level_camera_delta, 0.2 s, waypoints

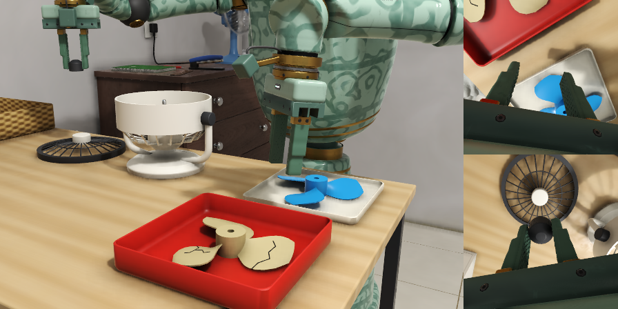R -341 80 1032, 0 100 1, 99 0 10, 28. L 78 190 651, -9 100 -4, -29 1 96, 54. Base. Camera 1031, 0 27 96, 100 0 0

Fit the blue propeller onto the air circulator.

R500500500500500500491 L534502548503522493500 B500500500
